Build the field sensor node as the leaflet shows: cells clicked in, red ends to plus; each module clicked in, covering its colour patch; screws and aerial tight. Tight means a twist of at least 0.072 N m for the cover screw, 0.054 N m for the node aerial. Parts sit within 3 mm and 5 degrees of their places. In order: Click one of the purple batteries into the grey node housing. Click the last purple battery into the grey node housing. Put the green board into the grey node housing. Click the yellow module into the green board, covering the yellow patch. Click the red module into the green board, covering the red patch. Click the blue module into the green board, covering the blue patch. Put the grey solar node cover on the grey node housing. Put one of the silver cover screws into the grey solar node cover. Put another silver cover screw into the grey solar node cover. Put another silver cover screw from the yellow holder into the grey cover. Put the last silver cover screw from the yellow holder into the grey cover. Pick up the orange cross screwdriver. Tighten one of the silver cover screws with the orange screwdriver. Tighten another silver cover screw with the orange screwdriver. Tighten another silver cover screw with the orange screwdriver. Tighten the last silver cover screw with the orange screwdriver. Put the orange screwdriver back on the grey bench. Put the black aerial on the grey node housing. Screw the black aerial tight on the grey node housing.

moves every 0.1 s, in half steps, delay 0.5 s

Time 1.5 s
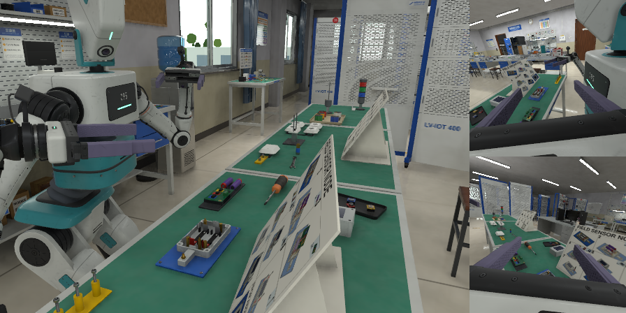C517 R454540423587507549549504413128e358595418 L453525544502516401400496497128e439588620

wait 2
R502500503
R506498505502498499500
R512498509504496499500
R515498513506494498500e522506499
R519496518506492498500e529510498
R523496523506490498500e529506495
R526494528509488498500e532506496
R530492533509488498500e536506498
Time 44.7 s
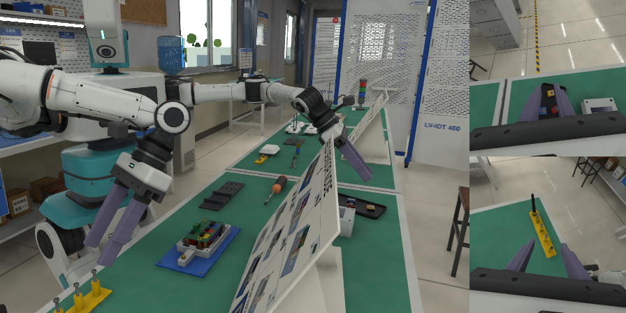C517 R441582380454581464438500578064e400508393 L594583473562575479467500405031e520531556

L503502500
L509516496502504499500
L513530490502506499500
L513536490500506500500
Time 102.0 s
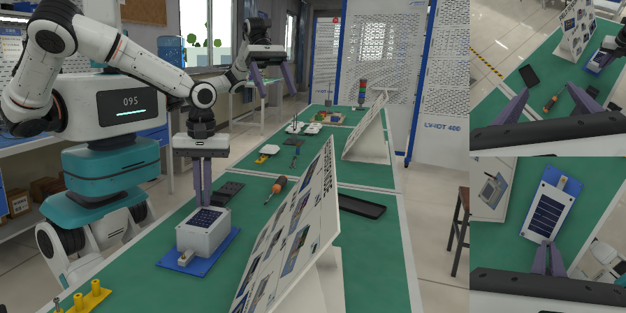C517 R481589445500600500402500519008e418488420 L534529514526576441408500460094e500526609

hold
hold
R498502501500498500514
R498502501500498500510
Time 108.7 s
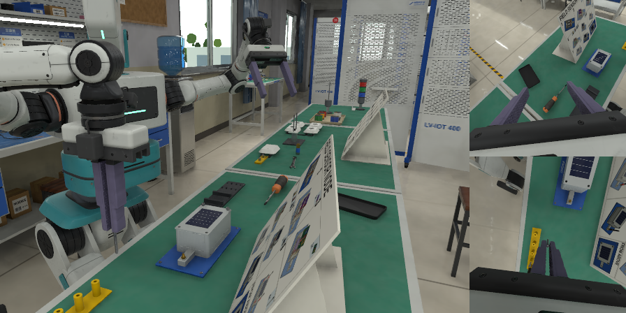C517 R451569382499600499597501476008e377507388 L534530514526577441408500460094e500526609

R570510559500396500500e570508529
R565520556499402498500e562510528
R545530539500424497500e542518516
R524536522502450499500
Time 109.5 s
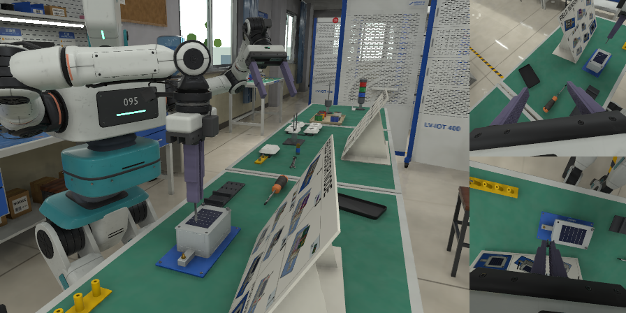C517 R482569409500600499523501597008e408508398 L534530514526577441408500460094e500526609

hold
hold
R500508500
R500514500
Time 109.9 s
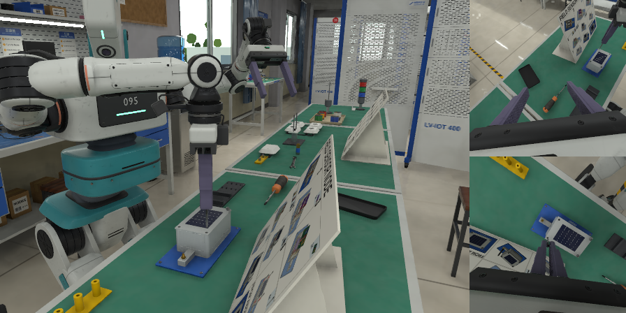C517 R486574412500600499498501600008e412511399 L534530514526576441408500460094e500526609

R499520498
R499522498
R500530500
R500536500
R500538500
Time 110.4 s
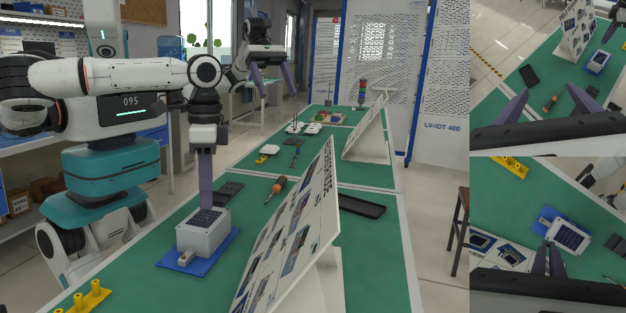C517 R486575412500600499499501600008e412511398 L534530514526576441408500460094e500526609

R500534500
R500526500
R500518500
R500510500
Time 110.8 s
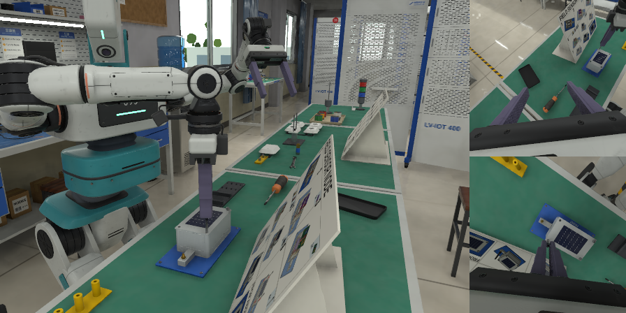C517 R485580412500600500499500600008e412514398 L534530514526576441408500460094e500526609

hold
hold
R501502502502550499500
R501502502502598499500e497486502
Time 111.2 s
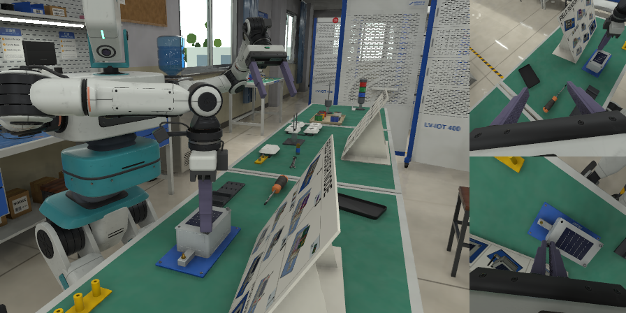C517 R485588412500600499499501600008e412517397 L534530514526576441408500460094e500526609

R501502502502612499500
R501502502502614499500
R501502502502614499500
R501502502502614499500e502484506
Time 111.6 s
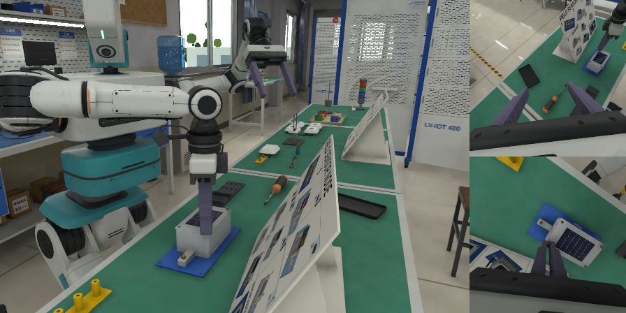C517 R485589412500600499499501600008e412518396 L534530514526576441408500460094e500526609

R501502502502614499500
R501502502502614499500
R501502502502612499500
R501502502502612499500e500484507
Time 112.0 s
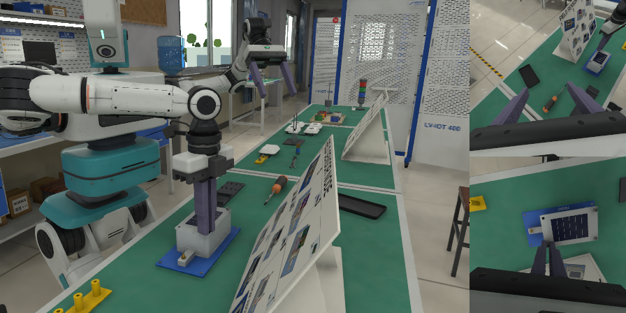C517 R485589412500600500572500570008e412515397 L534530514526576441408500460094e500526609

R501502502502614499500
R501502502502614499500
R501502502502614499500e503480510
R501502502502614499500
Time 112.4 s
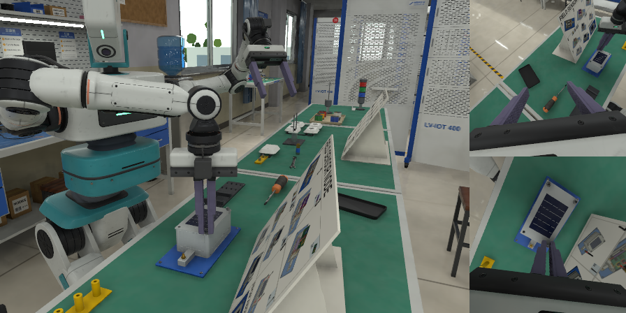C517 R485589412500600499599500489008e412512398 L534530514526576441408500460094e500526609

R501502502502614499500
R501502502502612499500
R501502502502612499500
R501502502500614500500e505478516
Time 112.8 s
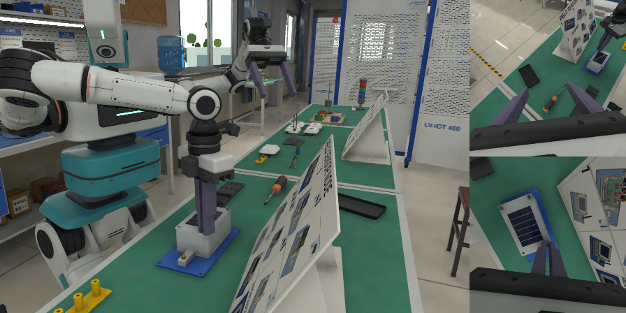C517 R485589412500600500555499417008e412509400 L534530514526576441408500460094e500526609

R501502502501614502500
R501502502502614499500e501494504
R501502502502614499500e499502498
R501502502502612499500e499502498
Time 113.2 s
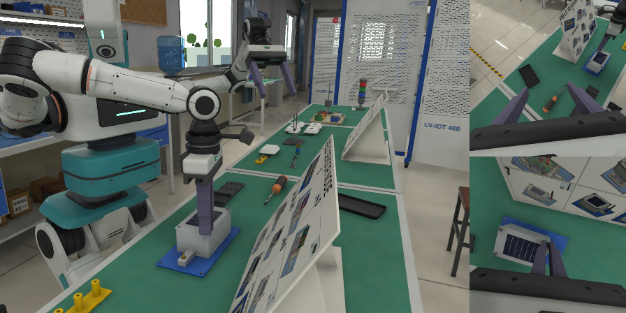C517 R485589412501600500472500404008e412505402 L534530514526576441408500460094e500526609

R501502502502612499500e502506496
R501502502502614499500
R501502502502614499500
R501502502502608499500
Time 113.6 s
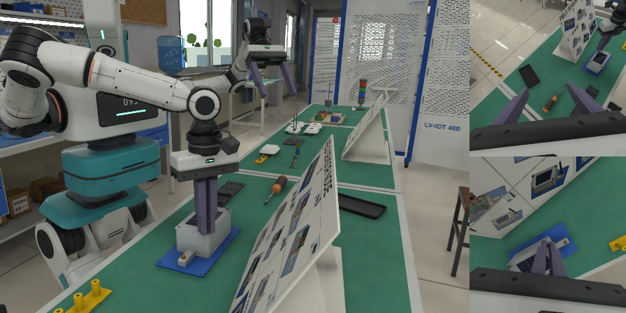C517 R485589412500600499408500461008e413501404 L534530514526576441408500460094e500526609

R501502502503588500500
R501502502501566502500
R501502502500556500500
R500502503500552500500e513462543
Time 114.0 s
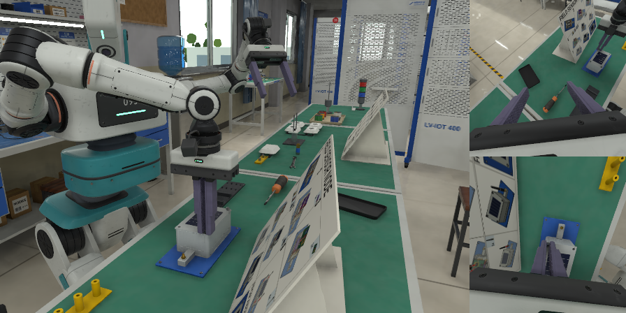C517 R485589412501600500411501546008e413501404 L534529514526576441408500460094e500526609

R501502502500534500500e516456551
R501502502500512500500
hold
hold
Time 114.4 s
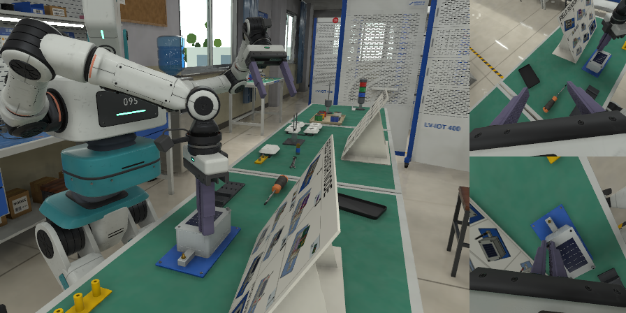C517 R485589412500600500460500592008e414498407 L534530514526576441408500460094e500526609

R501502502500498500514
R501502502500498500510
hold
hold
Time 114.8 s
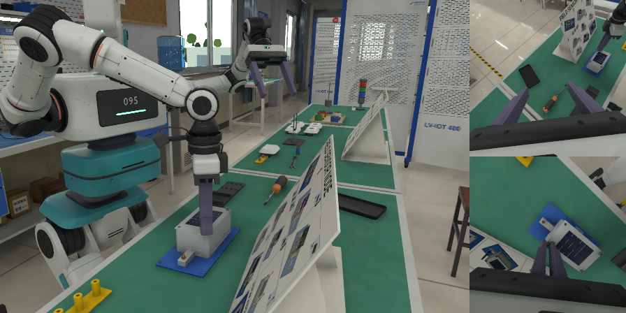C517 R485589412500600500486500599008e416492414 L534529514526576441408500460094e500526609

hold
R500500500
hold
hold
R498478497500492500500
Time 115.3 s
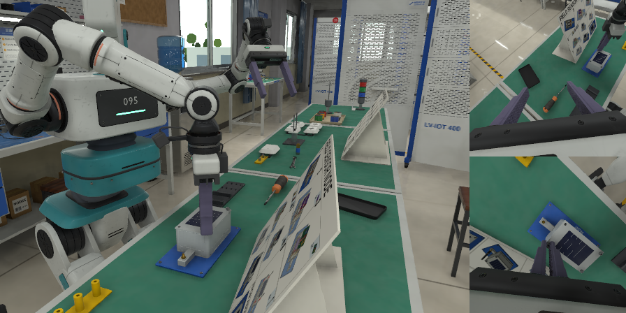C517 R485589412500600500486501599009e416492414 L534530514526576441408500460094e500526609

R491458492500478500504
R470452470500446500500e453500461
R447458450500414500500e427530420
R433468432500400500500e415552409
R429478426498398501500e418548429
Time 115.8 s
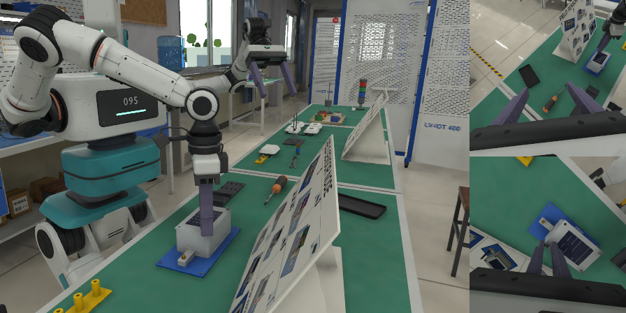C517 R485589412500600500484500599018e416492414 L534530514526576441408500460094e500526609

R428486429498398501500
R427490430500398503500
R425494429500398503500
R428496429498396501500
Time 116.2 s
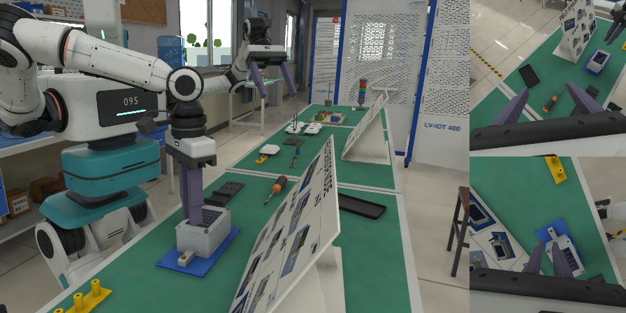C517 R477578404501600500439501579022e406493405 L534530514526576441408500460094e500526609

R428498429498396501500
R428502429498398501500e439524486
R428506429498398501500e442524489
R428510429498396501500e446528491
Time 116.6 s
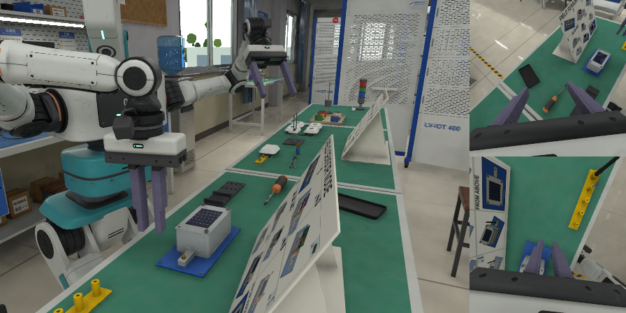C517 R461575388500600500401500513022e387502392 L534530514526576441408500460094e500526609

R427518430498396501500e450530493
R432524434498400501500
R450530450498418501500
R469532469498440501500
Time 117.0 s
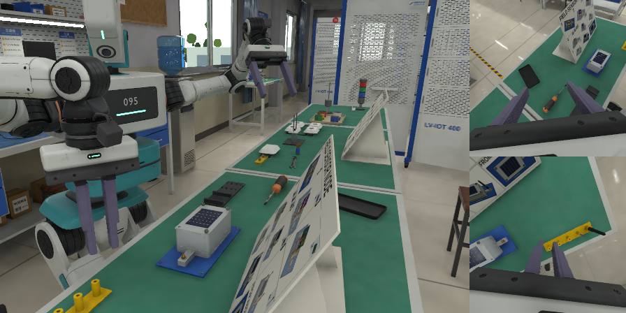C517 R445575372501600500421501438022e372508387 L534530514526576441408500460094e500526609

R486522485498466501500
hold
hold
hold
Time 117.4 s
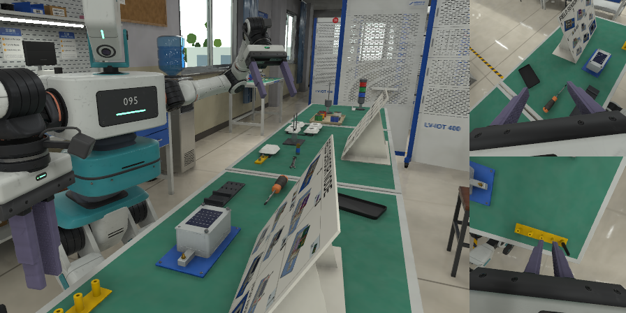C517 R429580357501600500486500401022e360515386 L534530514526576441408500460094e500526609

R500514500
R500528500
R498532501
R500528500
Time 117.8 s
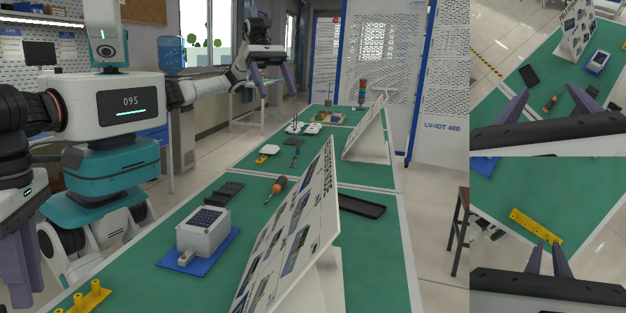C517 R426583354500600500507500400022e358518385 L534530514526576441408500460094e500526609

R500524500
R500520500
R500512500
hold
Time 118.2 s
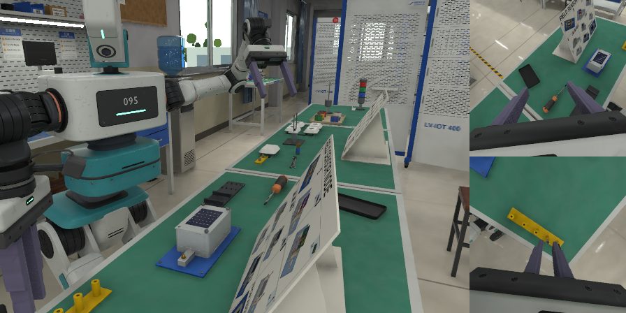C517 R426587354500600499507499400022e358519385 L534530514526577441408500460094e500526609

hold
R500500500503500500478
hold
R500500500500500500500
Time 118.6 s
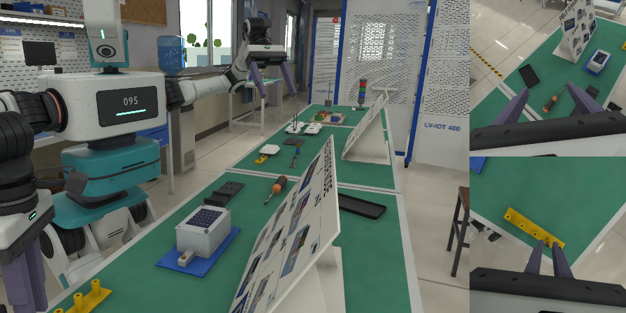C517 R426592354500600499507499400022e358521385 L534530514526576441408500460094e500526609

hold
hold
hold
R500480500
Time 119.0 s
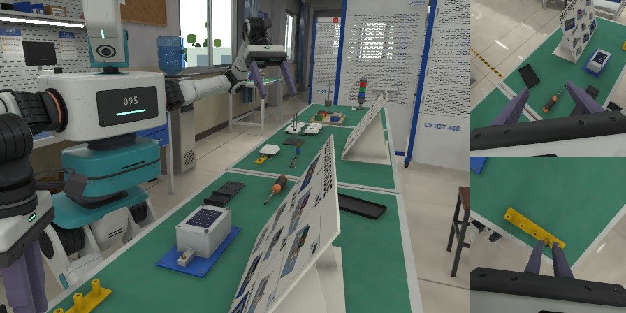C517 R426593354500600501507501400020e358521385 L534530514526576441408500460094e500526609

R501460502500498500500
R501446502500494500500e504478505
R504442505500482500500
R517444525500450500500
R534450547498420501500
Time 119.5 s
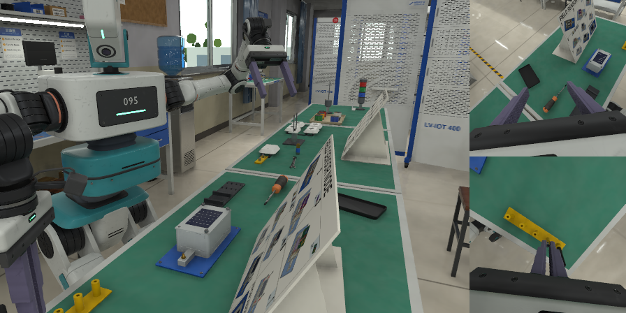C517 R426593354500600500507500400008e358521385 L534530514526576441408500460094e500526609

R542460561498406501500
R547470568501402502500e530478503
R548478569501402502500
R549480571500402500500
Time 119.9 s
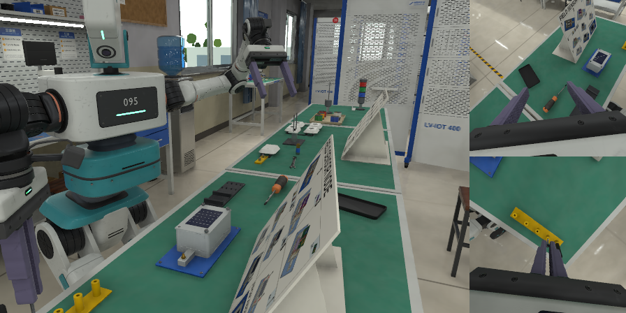C517 R427582355500600500514500401008e358517386 L534530514526577441408500460094e500526609

R547484572501402502500
R549486571501402502500e544484504
R549490571502402499500e545484506
R549490571502402499500e546486508
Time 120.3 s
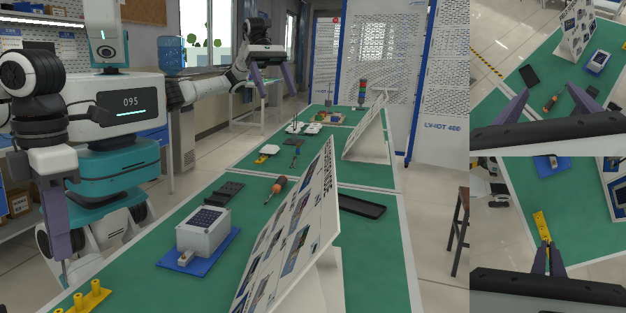C517 R435572368500600500573500432008e363513386 L534530514526576441408500460094e500526609

R550492572500402500500
R550496572500402500500
R549502571500400500500
R549504571500400500500
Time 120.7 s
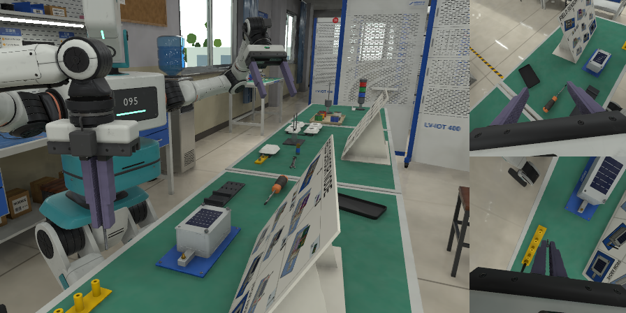C517 R446569383499600499600501502008e372510387 L534530514526577441408500460094e500526609

R549512571500402500500e558500516
R545520566502408499500e555504516
R530530545502428499500
R516536521500454500500
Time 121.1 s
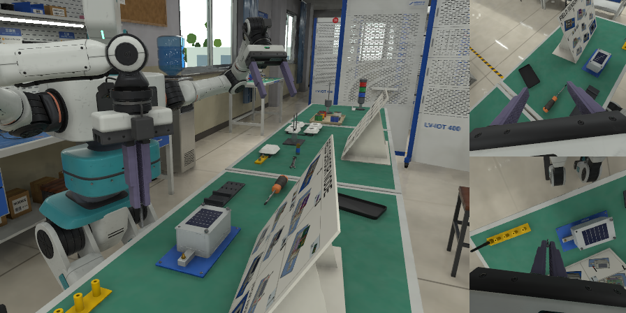C517 R457567400500600499571501570008e384508389 L534530514526577441408500460094e500526609

R506524508500478500500
hold
hold
R500498500502500499500
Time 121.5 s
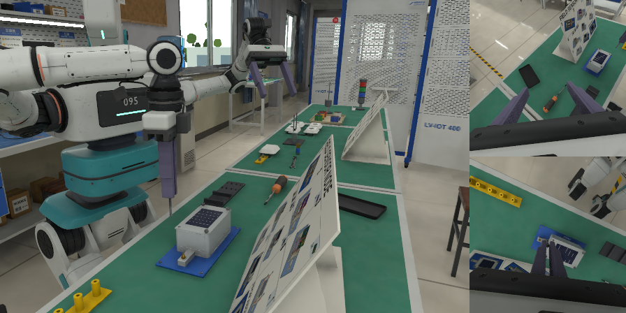C517 R468569415500600499504501600008e397508392 L534530514526576441408500460094e500526609

hold
R500500500500500500500
R500502500
R500508500
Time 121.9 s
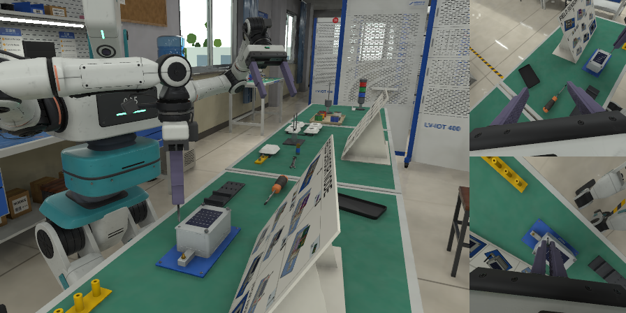C517 R470575418500600499482500598008e400511392 L534530514526577441408500460094e500526609

R500514500500502500500
R500518500
R500522500
R500530500
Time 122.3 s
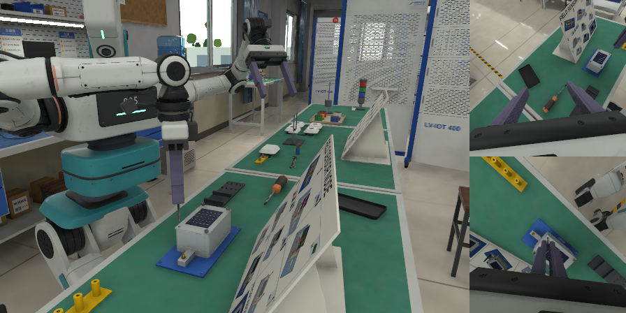C517 R470574418500600500482500598008e400511392 L534530514526576441408500460094e500526609

R500536500
R499536498
R499534498
R500528500
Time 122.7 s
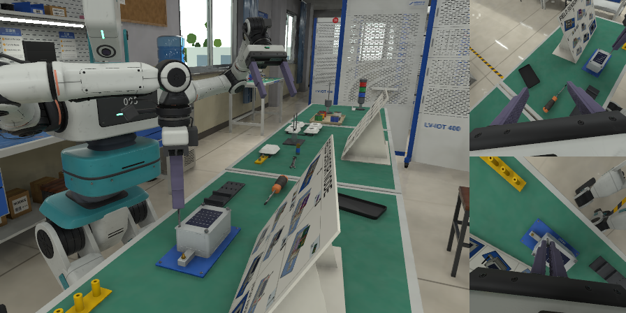C517 R470578418500600500482500598008e400512392 L534530514526576441408500460094e500526609

R502520499
R500510500
hold
hold
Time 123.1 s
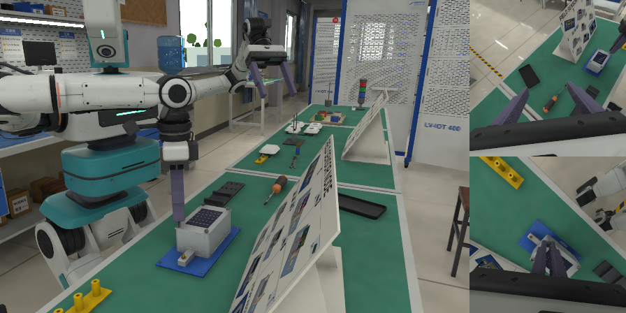C517 R470585418500600500482500598008e400516391 L534530514526576441408500460094e500526609

R502502499500548500500e501488504
R502502499500598500500
R502502499500612500500
R500502500500612500500
R501502502500614500500e498482504
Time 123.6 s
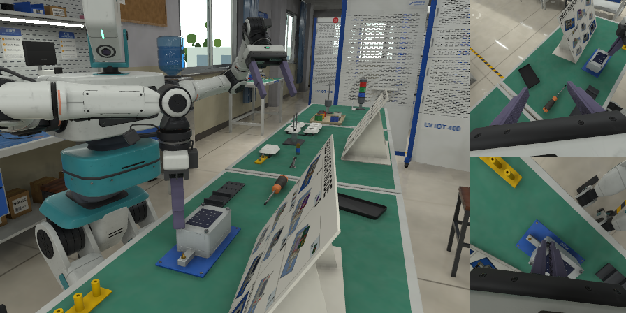C517 R470589418500600500482500598008e400518390 L534530514526576441408500460094e500526609

R503502500502614499500
R503502500502614499500
R502502499500614500500e499484506
R501502502499614498500
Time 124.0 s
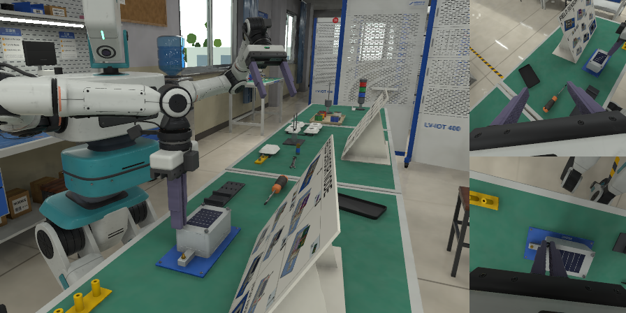C517 R470589418500600500540500592008e400516391 L534530514526576441408500460094e500526609

R503502500499614498500
R503502500502612499500e500482507
R503502500502612499500
R503502500500614497500
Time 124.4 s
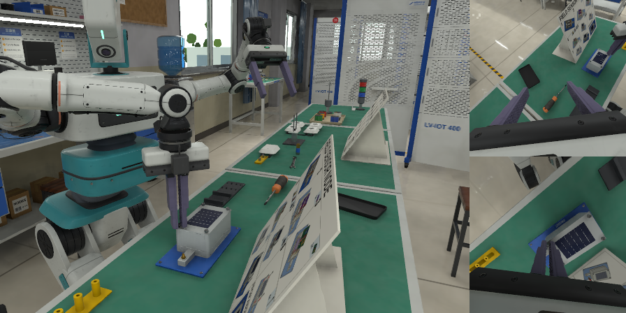C517 R470589418500600500596500528008e400513392 L534529514526576441408500460094e500526609

R503502500499614498500
R503500500500614500500e503478510
R503500500502614499500
R503500500500614497500
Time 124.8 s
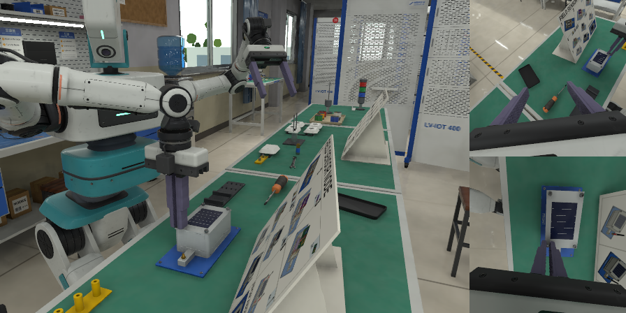C517 R470589418500600500583500444008e401509393 L534530514526576441408500460094e500526609

R503500500499612498500e501476514
R503500500500612500500
R503500500500614500500
R503500500499614498500
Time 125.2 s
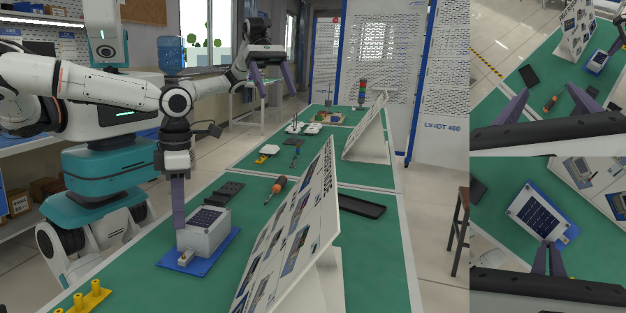C517 R470589418499600500510500400008e401505395 L534529514526576441408500460094e500526609

R503500500499614498500e500488507
R503500500500614497500e500498500
R501500502502614499500e499500498
R501500502502612499500
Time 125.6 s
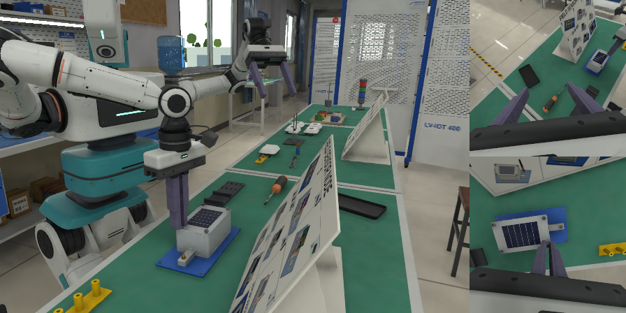C517 R470589418500600500430500429008e401500398 L534530514526577441408500460094e500526609

R501500502500608500500
R501500502500592500500
R501500502500572500500
R501500502500562500500e508472527
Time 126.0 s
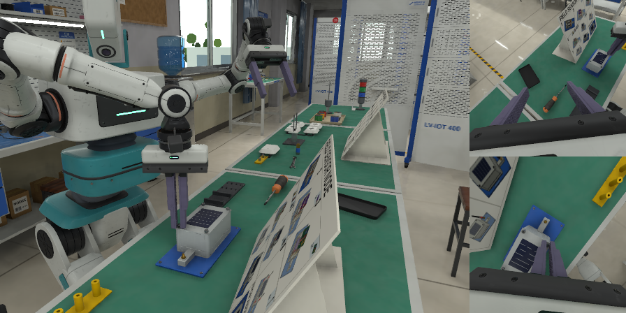C517 R470589418500600499400500509008e401497400 L534529514526576441408500460094e500526609

R501500502502550499500e514450552
R501500502500526500500
hold
hold
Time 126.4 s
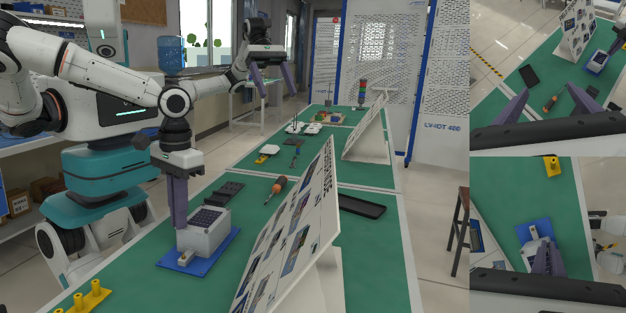C517 R470589418500600500437500578008e402494402 L534530514526576441408500460094e500526609

R501500502502500499514
R501500502500500500510
hold
hold
